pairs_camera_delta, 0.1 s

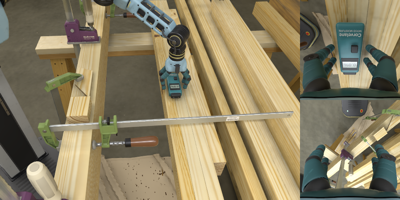R -381 -69 450, -1 71 71, 65 -54 54, 112, tips 19 -66 131, 19 66 131, -19 66 131, -19 -66 131. L 100 -69 1034, 0 71 71, 100 -4 4, 72, tips 19 44 132, 19 -44 131, -19 -44 131, -19 44 131. Camera 1515, 1 -71 -71

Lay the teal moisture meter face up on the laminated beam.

R: position x=+0 y=+0 z=+0 rotation rx=+0.0 ry=+0.0 rz=-0.1 index index_x=+0 index_y=+0 index_z=+0 | L: position x=+0 y=+0 z=+0 grip=-9 thumb thumb_x=+0 thumb_y=-4 thumb_z=+0 index index_x=+0 index_y=+5 index_z=+0 middle middle_x=+0 middle_y=+5 middle_z=+0 ring ring_x=+0 ring_y=-4 ring_z=+0
